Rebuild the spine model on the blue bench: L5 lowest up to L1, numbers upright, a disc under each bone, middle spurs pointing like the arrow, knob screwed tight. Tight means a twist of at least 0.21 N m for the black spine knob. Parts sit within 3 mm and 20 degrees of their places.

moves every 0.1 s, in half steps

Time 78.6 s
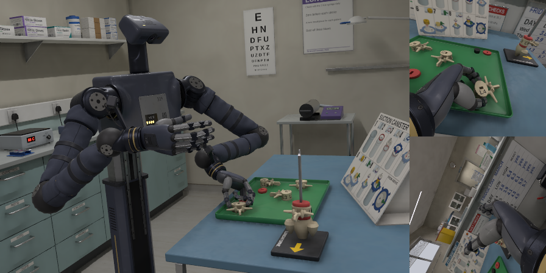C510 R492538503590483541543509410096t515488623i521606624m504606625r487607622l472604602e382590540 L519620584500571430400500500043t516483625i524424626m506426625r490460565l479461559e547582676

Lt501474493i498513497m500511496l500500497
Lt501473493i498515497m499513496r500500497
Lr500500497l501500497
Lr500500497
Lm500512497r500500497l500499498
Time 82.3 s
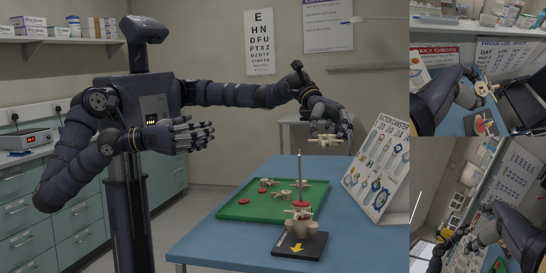C510 R493538503590483541543509410096t515488623i521606624m504606625r487607622l472604602e382590540 L574554513470571436409499541042t515482624i524425625m506426625r490458556l478458551e553538633

hold
hold
L489500504501498498500
L474498510
L452496514501498498500
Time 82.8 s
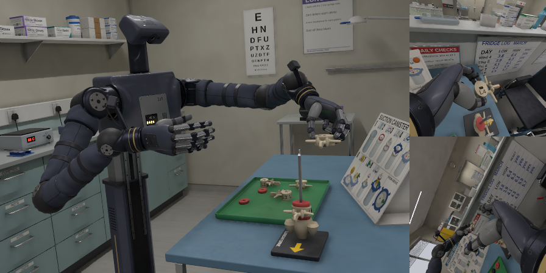C510 R493538503590483541543509410096t515488623i521606624m504606625r487607622l472604602e382590540 L571554514472571436409500540042t515482624i524425625m506426625r490458556l478458551e554538634

L438498516501496498500
L436500515e507502514
L447504516500498500500e507500514
L467506509
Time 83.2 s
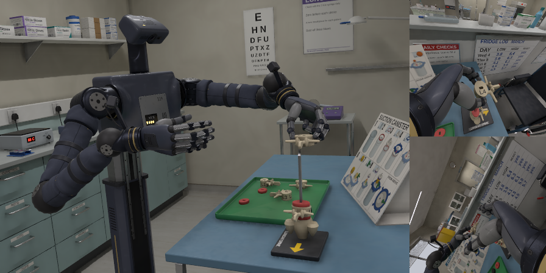C510 R492538503590483541543509410096t515488623i521606624m504606625r487607622l472604602e382590540 L559554517474572435408501538042t515482624i524425625m506426625r490458556l478458551e555539637

L487510505502500501500
L497508501
hold
hold
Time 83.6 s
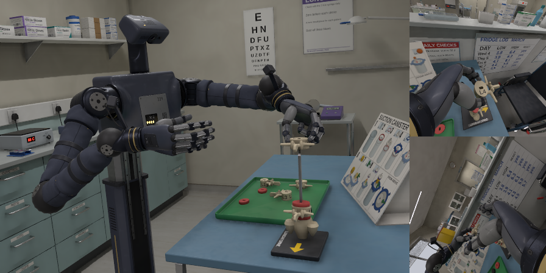C510 R493538503590483541543509410096t515488623i521606624m504606625r487607622l472604602e382590540 L557556518474572436408500538042t515482624i524425625m506426625r490458556l478458551e555540637

hold
hold
L500498500
L500498500
hold
L500498500
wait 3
L499502502
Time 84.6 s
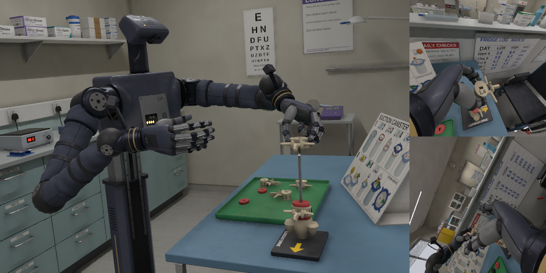C510 R492538503590483541543509410096t515488623i521606624m504606625r487607622l472604602e382590540 L557556518474572436408500538042t515482624i524425625m506426625r490458556l478458551e555539637

L499506502
L499508502
L500508500
L500508500
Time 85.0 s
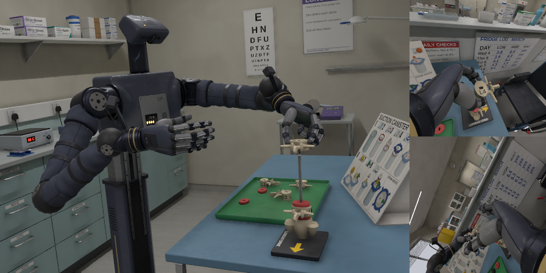C510 R492538503590483541543509410096t515488623i521606624m504606625r487607622l472604602e382590540 L557558518474572436408500538042t515482624i524425625m506426625r490458556l478458551e555540637

L500508500
hold
hold
hold
L499506502
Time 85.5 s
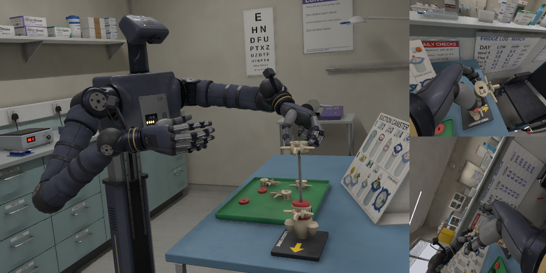C510 R492538503590483541543509410096t515488623i521606624m504606625r487607622l472604602e382590540 L557558518474572436408500538042t515482624i524425625m506426625r490458556l478458551e555541637

L499514502
L500534500
L502554501
L500574500
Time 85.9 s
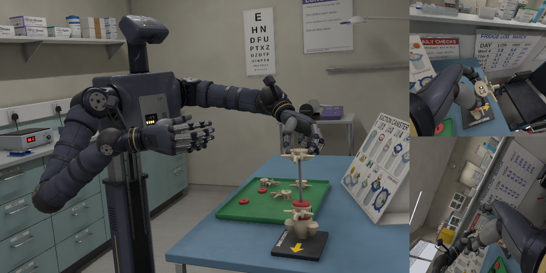C510 R492538503590483541543509410096t515488623i521606624m504606625r487607622l472604602e382590540 L557564518474572436408500538042t515482624i524425625m506426625r490458556l478458551e555545638

L500586500e494542508
L500592500e492542507
L499588502e490542507
L499572502e489536504
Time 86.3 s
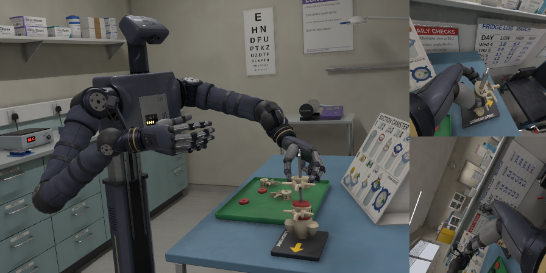C510 R492538503590483541543509410096t515488623i521606624m504606625r487607622l472604602e382590540 L557584518474572436408500538042t515482624i524425625m506427625r490458556l478458551e553554639

L500554500t502479496i499511498m501508498e491526500
L500530500t501493499i499504499m500503499
L499514502t500501500i500499500m500499500
Lt500502500i500498500m499498500
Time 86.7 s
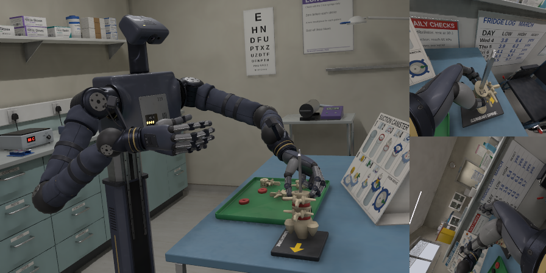C510 R492538503590483541543509410096t515488623i521606624m504606625r487607622l472604602e382590540 L557592518474572436408500538044t515484625i524424625m506426625r490458556l478458551e552558639

Lt500503500i500497500m500497500
L500500500t500504500i500496500m500496500
Lt500504500i500495500m500495500r500500503l500501501
Lt500502500i500497500m500496500r500501504l500502505
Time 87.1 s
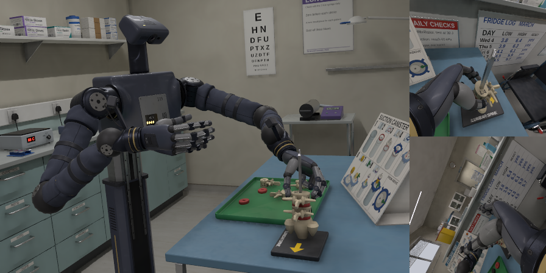C510 R492538503590483541543509410096t515488623i521606624m504606625r487607622l472604602e382590540 L557592518474572436408500538051t515487625i524420625m506422625r490458556l478458551e552558639

Li500499500r500502507l500501504
L500498500m501499500l500501503
L499492502t500499500r500500503l500500502
L501484503r500500502
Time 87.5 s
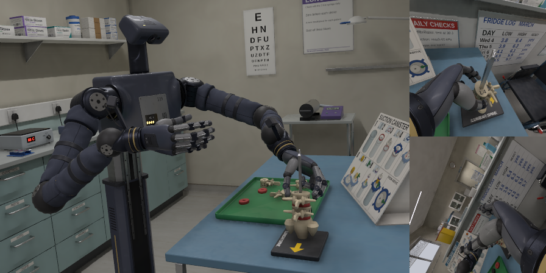C510 R492538503590483541543509410096t515488623i521606624m504606625r487607622l472604602e382590540 L557592518474572436408500538055t515488625i524418625m506419625r490460563l478460556e552558639

L506478516r500500502l501500502
L512476532r500500502
L522478549l500500502
L526482560r500500501
